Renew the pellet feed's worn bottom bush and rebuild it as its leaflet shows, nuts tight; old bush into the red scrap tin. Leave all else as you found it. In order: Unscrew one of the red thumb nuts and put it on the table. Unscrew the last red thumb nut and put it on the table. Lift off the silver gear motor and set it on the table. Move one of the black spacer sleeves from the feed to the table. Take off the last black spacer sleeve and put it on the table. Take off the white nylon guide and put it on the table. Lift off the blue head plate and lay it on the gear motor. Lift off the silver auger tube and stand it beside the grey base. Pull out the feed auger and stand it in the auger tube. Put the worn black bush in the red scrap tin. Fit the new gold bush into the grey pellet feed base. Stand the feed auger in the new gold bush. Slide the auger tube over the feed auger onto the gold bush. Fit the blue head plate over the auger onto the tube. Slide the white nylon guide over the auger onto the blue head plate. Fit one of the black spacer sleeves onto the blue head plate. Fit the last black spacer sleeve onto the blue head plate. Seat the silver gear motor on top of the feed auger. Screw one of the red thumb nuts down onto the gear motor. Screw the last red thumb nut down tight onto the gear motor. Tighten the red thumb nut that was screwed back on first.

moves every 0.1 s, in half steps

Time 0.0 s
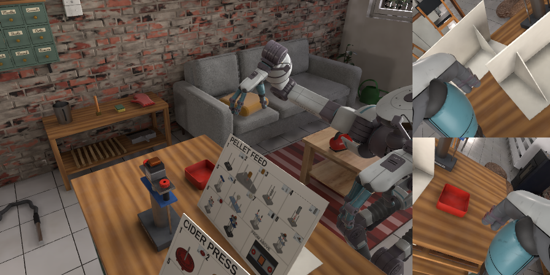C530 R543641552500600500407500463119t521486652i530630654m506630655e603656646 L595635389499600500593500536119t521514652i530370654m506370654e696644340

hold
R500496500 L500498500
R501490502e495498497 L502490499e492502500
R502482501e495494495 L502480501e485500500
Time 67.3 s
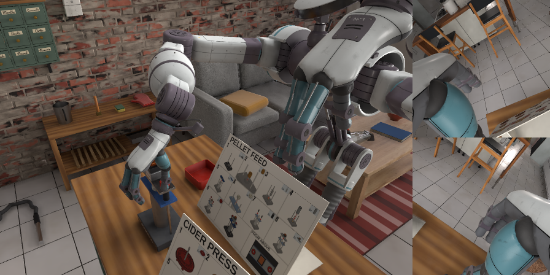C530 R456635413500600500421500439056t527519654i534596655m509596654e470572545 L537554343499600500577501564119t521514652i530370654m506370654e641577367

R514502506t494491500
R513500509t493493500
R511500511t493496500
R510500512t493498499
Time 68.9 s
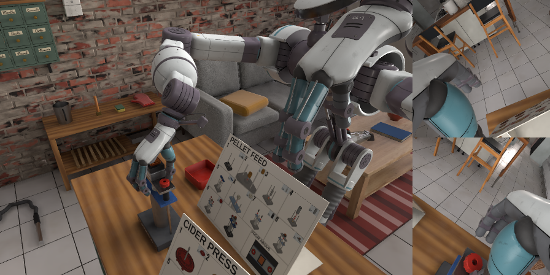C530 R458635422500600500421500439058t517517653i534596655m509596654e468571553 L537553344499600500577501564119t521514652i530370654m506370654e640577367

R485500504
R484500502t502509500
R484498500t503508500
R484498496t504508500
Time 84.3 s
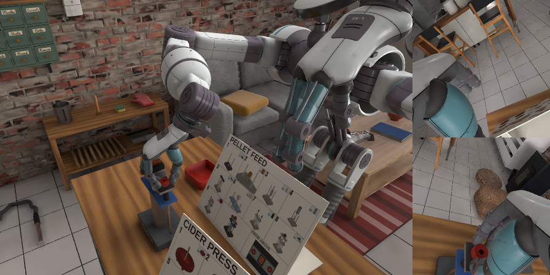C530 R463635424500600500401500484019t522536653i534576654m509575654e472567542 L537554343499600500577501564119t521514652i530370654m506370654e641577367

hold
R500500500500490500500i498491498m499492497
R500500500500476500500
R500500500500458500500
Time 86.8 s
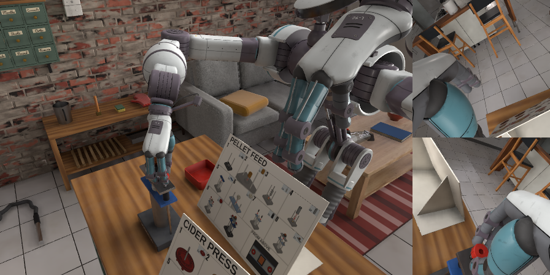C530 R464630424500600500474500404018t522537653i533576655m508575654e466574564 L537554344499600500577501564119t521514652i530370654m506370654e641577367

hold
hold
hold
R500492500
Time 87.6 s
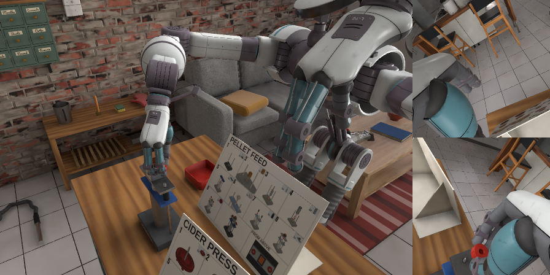C530 R462622425500600500473500404018t522537653i533576655m508575654e466571564 L537554343499600500577501564119t521514652i530370654m506370654e641577367

R456452542500516500500
R434472560500522500500
R424498569500526500500e498490561
R417520573502526499500e498500559
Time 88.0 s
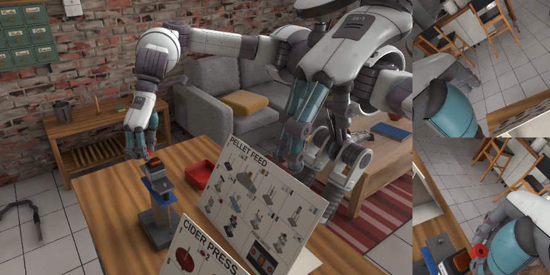C530 R449618438500600500457500410018t522537653i533576655m508575654e466568574 L537554344499600500577501564119t521514652i530370654m506370654e641577367

R418528571502526499500e498510559
R421536568500526500500e499514554
R425542567500526500500
R427546566501524502500
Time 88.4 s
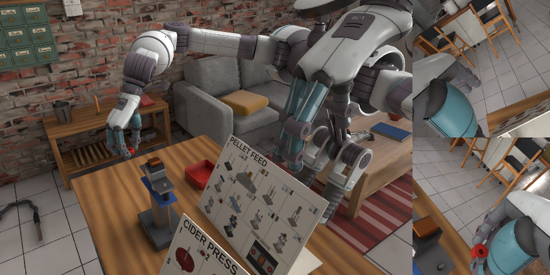C530 R432625452501600500441500419018t522537653i533576655m508575654e466571586 L537553343499600500577501564119t521514652i530370654m506370654e641577367

R427556566501524502500
R428558564501524502500
R430560561500524500500
R433566558500522500500e502522529
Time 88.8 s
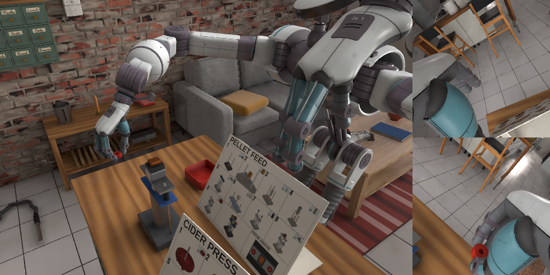C530 R418638465501600500428500430018t522537653i533576655m508575654e466577594 L536554343499600500577501564119t521514652i530370654m506370654e641577367

R436570555500520500500t499516495i499490496m500493497
R440572554501520502500
R446584552502520501500
R448586546501518502500
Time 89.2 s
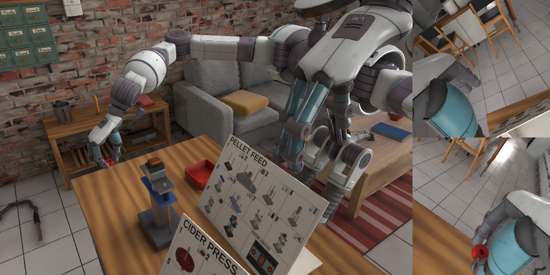C530 R405654477500600500419501441018t519536653i534574654m509575654e466583599 L537554343499600500577501564119t521514652i530370654m506370654e641577367

R455592540500514500500
R467600530500510500500t503517496i498492498m500493498
R478600519501508502500e499540496
R490596509e497538488
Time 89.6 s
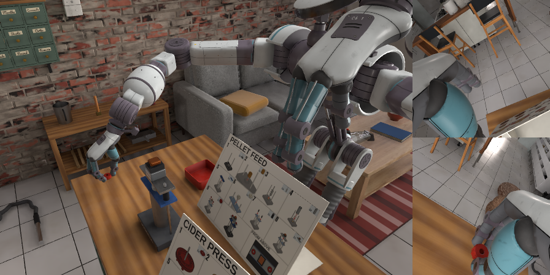C530 R399675482501600501415501447018t520537653i534575655m509576655e466592599 L536554344499600500577501564119t521514652i530370654m506370654e641577367

R498588501e499538490
R499570498e502534493
R502558499e502528491
R502542499498500501500e500520494
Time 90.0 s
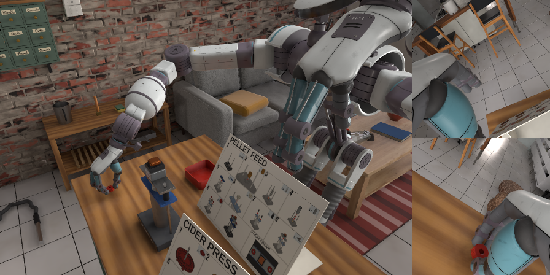C530 R399689482500600501415500447018t520537653i534575655m509575655e466599597 L537553343499600500577501564119t521514652i530370654m506370654e641577367

R502534501
R500522500
R500516500
R500510500
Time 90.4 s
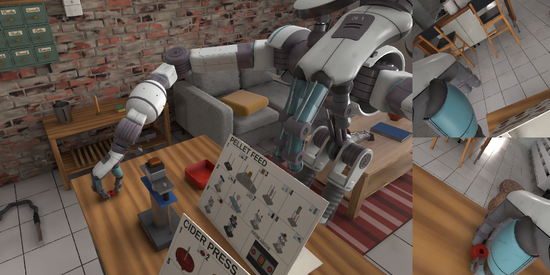C530 R399693482500600500415500447018t520537653i534575655m509575655e466602596 L537554343499600500577501564119t521514652i530370654m506370654e640577367

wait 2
Rt503516495m499492496
Rt502512497i499493498m500494498
Rt501504499i500498499m500498499
Rt499500500i500501500m500501500
Rt500499500m500501500
Ri500501500m500501500
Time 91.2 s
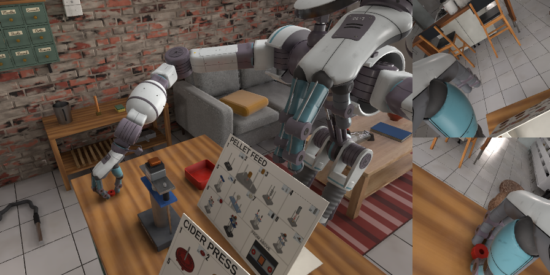C530 R399693482500600500415500447021t520535653i534576655m509577655e466602596 L537554343499600500577501564119t521514652i530370654m506370654e640577367

Rt500499500i500501500m500501500
Rt500497500i500503500m500503500
Rt500493500i499509500m500509500
Rt501488500i499514500m500514500
Rt501484500i499518499m500517499
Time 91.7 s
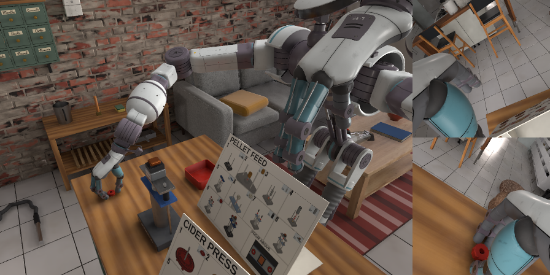C530 R399693482500600500415500447034t521530653i533584655m509585654e466602596 L537554343499600500577501564119t521514652i530370654m506370654e640577367

Rt501482500i500518499m500518499
Rt501481499i500518498m500517498
Rt501482499i501508500m500508500
Rt501486499i501500501m500500501
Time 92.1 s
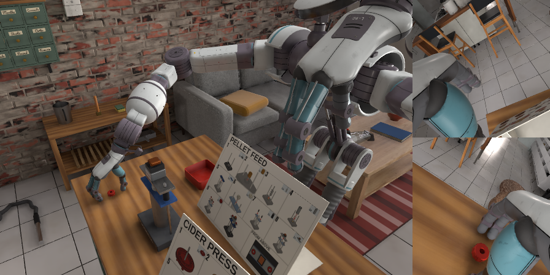C530 R399693482500600500415500447076t522509652i533605653m509605653e466602596 L537554343499600500577501564119t521514652i530370654m506370654e640577367

Rt500497500m500500501
Rt499505501i500497501m500497501
Rt499507501
Rt499507501
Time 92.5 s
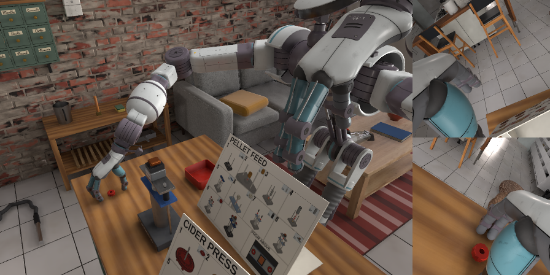C530 R399693482499600500415499447075t521508653i534602655m509603654e466602596 L537554343499600500577501564119t521514652i530370654m506370654e640577367

Rt500506500i500499500
Rt500504500i500498500
Rt501511500i500494500m500495500
Rt501517499i499491499m500491499
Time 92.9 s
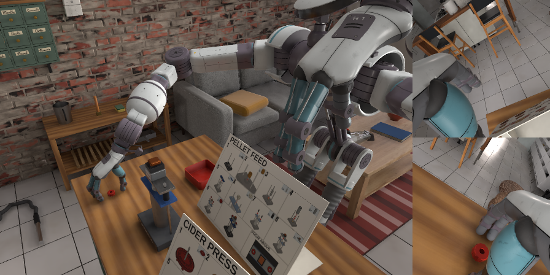C530 R399693482500600500415499447067t522514653i534600655m509602654e466602596 L537554343499600500577501564119t521514652i530370654m506370654e640577367

R500502500t501517499m500491499
R498496501t500510499i500498499m500497499
R500484500t499493501i501504501m500503501
R503462497t499486501i501508501m500507501
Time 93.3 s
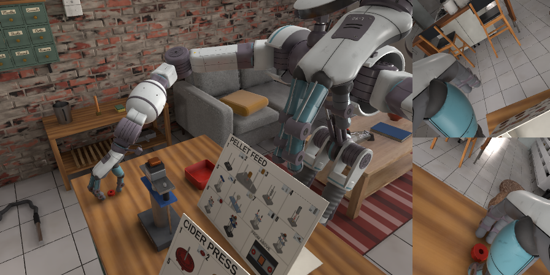C530 R399692482500600500415500447048t522527652i533595654m509595653e466601597 L536554343499600500577501564119t521514652i530370654m506370654e640577367

R509444493
R522428481
R536418471t500498500
R546412462
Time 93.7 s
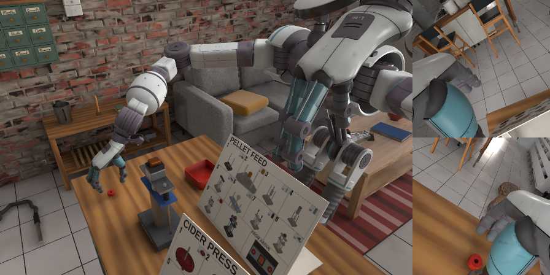C530 R403678479500600500415500447066t521515653i534601655m509601654e465595598 L537553344499600500577501564119t521514652i530370654m506370654e640577367

R551410459e497454488
R556412455e497450482
R560412454
R561414452
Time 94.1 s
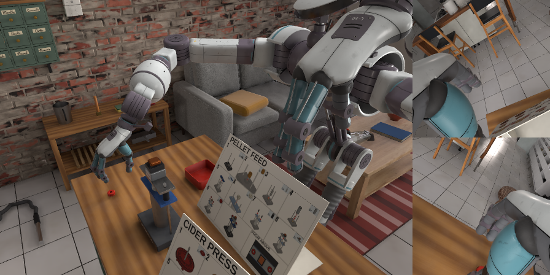C530 R415659470500600500415499447066t521514653i534601655m509601654e465586595 L537554343499600500577501564119t521514652i530370654m506370654e640577367

R561416452
R561418450
R563420449
R565422449
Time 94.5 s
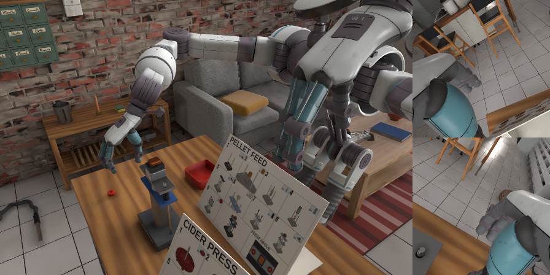C530 R428642460500600500415500447066t521514653i534601655m509601654e465578588 L537554343499600500577501564119t521514652i530370654m506370654e640577367

R567422448e504450455
R567424448
R568424446
R566434446
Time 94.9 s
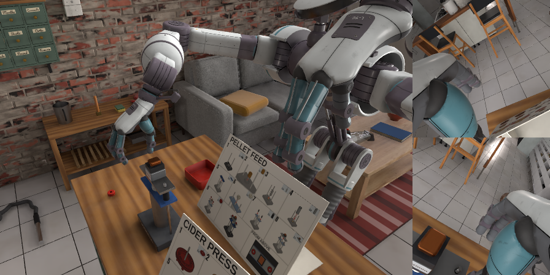C530 R442626449500600500415500447066t521514653i534601655m509601654e466568579 L537554343499600500577501564119t521514652i530370654m506370654e640577367

R565442449
R556460455
R546474462
R529498477
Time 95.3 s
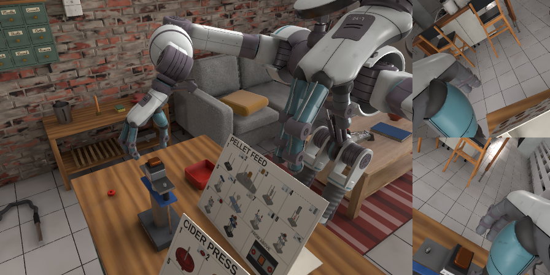C530 R454617439500600500415500447066t521514653i534601655m509601654e468562569 L537554343499600500577501564119t521514652i530370654m506370654e640577367

R514510490
R503512497500500500500
hold
hold
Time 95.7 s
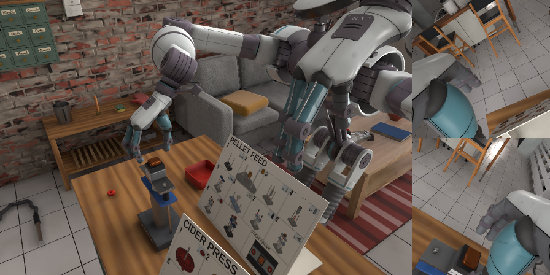C530 R455618438500600500415500447066t521514653i534601655m509601654e468563567 L536554343499600500577501564119t521514652i530370654m506370654e640577367

hold
R502506499
R501514498
R499526498
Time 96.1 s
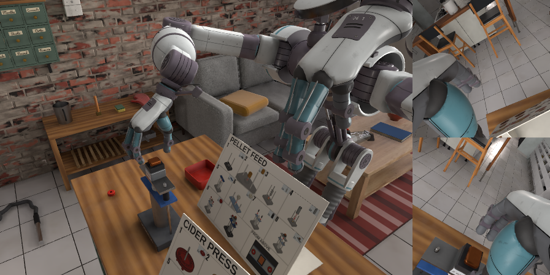C530 R456620437500600500415500447066t521514653i534601655m509601654e467564567 L537554343499600500577501564119t521514652i530370654m506370654e640577367

R499536498500502500500
R500546500
R500550500
R500546500e497516503
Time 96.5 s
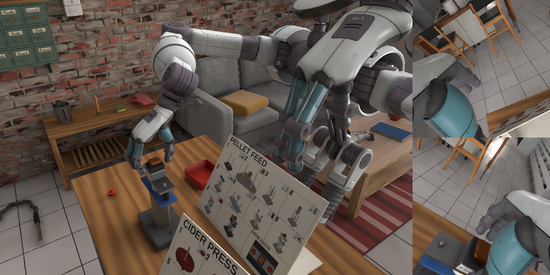C530 R455630437500600500414500448066t521514653i534601655m509601654e467568566 L537554343499600500577501564119t521514652i530370654m506370654e640577367

R500536500
R500522500
R501518502
R500510500
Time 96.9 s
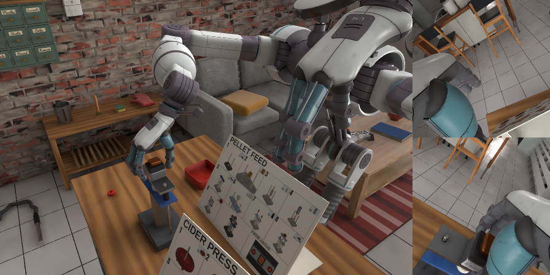C530 R455635437500600500415500448066t521514653i534601655m509601654e466570566 L537554343499600500577501564119t521514652i530370654m506370654e641577367

R500504500
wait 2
Rt500504500i500496500m500497500
Rt500506500i500495500m500495500
Ri500495500
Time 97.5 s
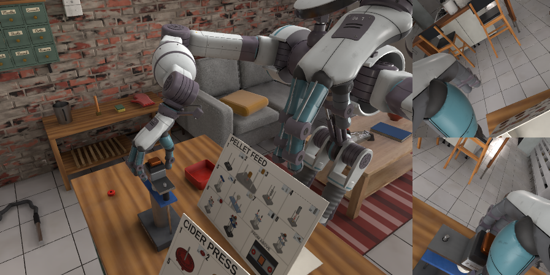C530 R455635437500600500415500448060t521517653i534598655m509598654e466570566 L537554343499600500577501564119t521514652i530370654m506370654e641577367

Rt500504500i500495500m500495500
Rt500504500i500495500m500495500
Ri500495500
Rt500504500i500494500m500496500
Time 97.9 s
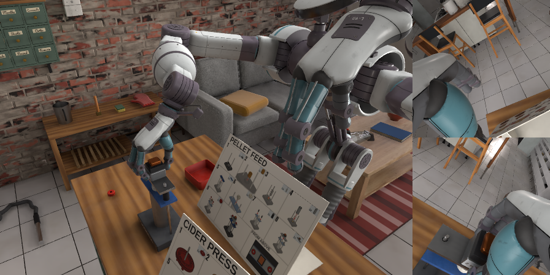C530 R455635437500600500415500448049t521522653i534592655m509592654e466570566 L537554343499600500577501564119t521514652i530370654m506370654e641577367

Rt500504500i500494500m500495500
Rt500500499i500499500m501500500
Rt501510499i499496499m500497499
Rt501520497i498491498m500493498
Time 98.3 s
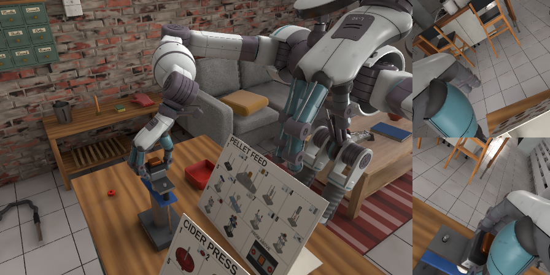C530 R455635437500600500414500448046t522524653i534590655m509591654e466570566 L536554343499600500577501564119t521514652i530370654m506370654e641577367

Rt502526495i498487497m499489497
R500496500
R500490500t502526494i499484497m499486496
R500478500
R500464500i499485497
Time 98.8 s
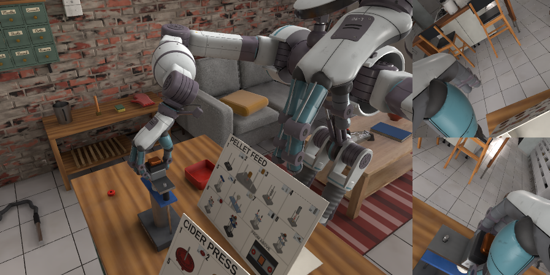C530 R455634437500600500415500448044t521525653i534589655m509590654e466570566 L536554343499600500577501564119t521514652i530370654m506370654e641577367

R500460500
R500462500
R502474499
hold
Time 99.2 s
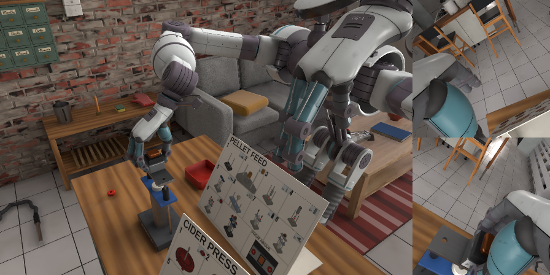C530 R455627437500600500414500448044t521525653i534589655m509590654e467567566 L537553343499600500577501564119t521514652i530370654m506370654e641577367

hold
hold
hold
R498492509
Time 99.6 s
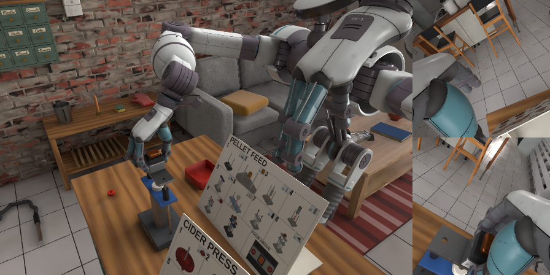C530 R455627437500600500415500448044t521525653i534589655m509590654e467567566 L536554343499600500577501564119t521514652i530370654m506370654e641577367

R492488517
R481482530
R473480545
R462476565
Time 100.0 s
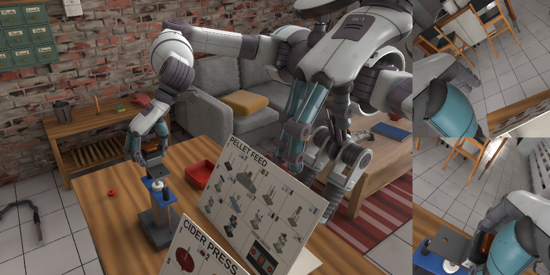C530 R452625443500600500415500448044t521525653i534589655m509590654e467566572 L537554343499600500577501564119t521514652i530370654m506370654e641577367

R453476577
R446480590e502500591
R443492595e505504594
R443508595e507512593
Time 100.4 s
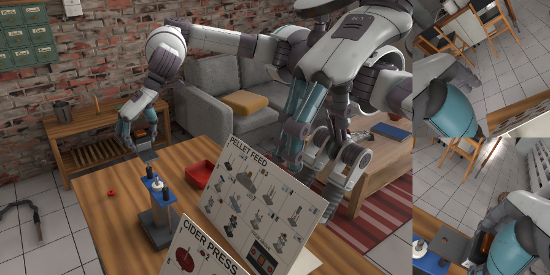C530 R441622460500600500415500448044t521525653i534589655m509590654e467567590 L536553343499600500577501564119t521514652i530370654m506370654e641577367

R446528590e508520581
R453554577e507530571
R463572560
R478594541
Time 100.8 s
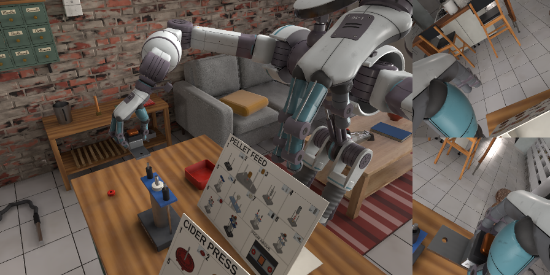C530 R431633477500600500415500448044t521525653i534589655m509590654e468573606 L536554344499600500577501564119t521514652i530370654m506370654e641577367

R486600525
R494598510
R499590502e496536493
R502588499e496534493
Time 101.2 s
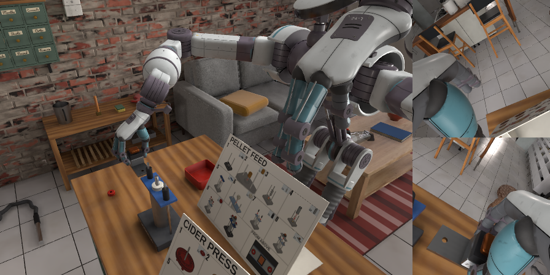C530 R429654480500600500415501448044t521525653i534589655m509589654e468583607 L536554343499600500577501564119t521514652i530370654m506370654e641577367

R502586499e496538493
R504590501e497544488
R502584499e497542490
R502578499e499538488
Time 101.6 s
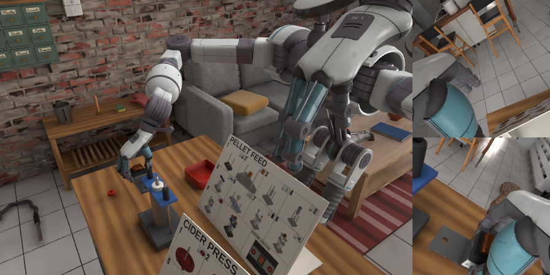C530 R429672480500600500415500448044t521525653i534589655m509590654e467591605 L536553343499600500577501564119t521514652i530370654m506370654e641577367

R502572501e499536490
R500550500e500524494
R502540501e499518496
R502528499
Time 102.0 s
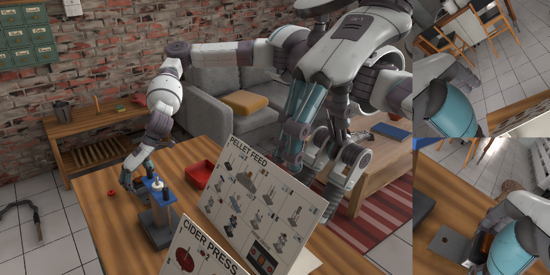C530 R429686480500600500415500448044t521525653i534589655m509589654e467597604 L536554343499600500577501564119t521514652i530370654m506370654e641577367

R500518500
R500512500
R501508502
R502502499
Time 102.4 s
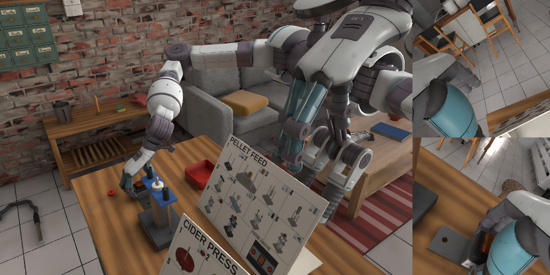C530 R429690480500600500415500448044t521525653i534589655m509589654e467599603 L536554343499600500577501564119t521514652i530370654m506370654e640577367

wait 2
R501502502t502520496i499489498m500491498
Rt501507499i500496499m500497499
Rt500499500i500501500m500501500
hold
Rt500499500
Rt500499500i500501500m500501500
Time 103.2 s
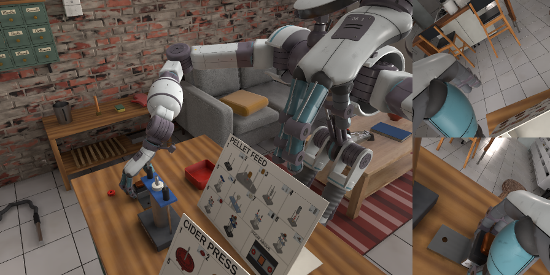C530 R429690480500600500415500448048t521523653i534591655m509592655e467599603 L537554343499600500577501564119t521514652i530370654m506370654e640577367

Rt500497500i500503500m500503500
Rt500494500i500508500m500507500
Rt500493500i499510500m500509500
Ri500506500m500506500
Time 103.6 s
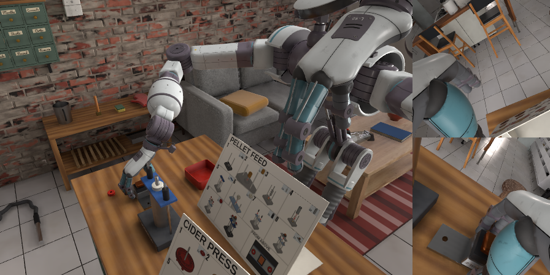C530 R429690480500600500415500448063t521517653i534600655m509600655e467599603 L537554343499600500577501564119t521514652i530370654m506370654e640577367

Rt500498500m500502500
hold
R499498498
R499492498
R500482500
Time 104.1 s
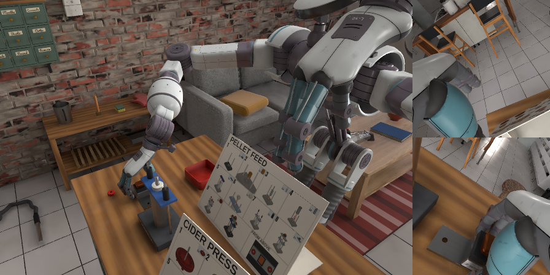C530 R429689480500600500415500448064t521515653i534601655m509600655e467599603 L537554343499600500577501564119t521514652i530370654m506370654e640577367

R501468502
R500456500
R500446500
R501440498
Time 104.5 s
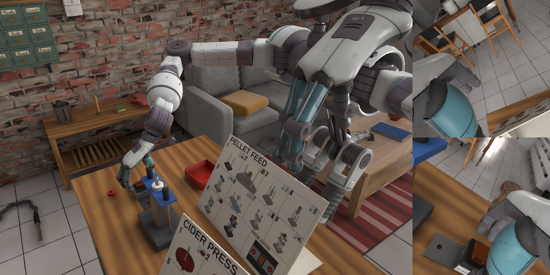C530 R429679480500600500415500448064t521515653i534601655m509600655e467595605 L537554343499600500577501564119t521514652i530370654m506370654e640577367

R506434490
R513430480e497462490
R519420465e495456476
R526416453e495456466
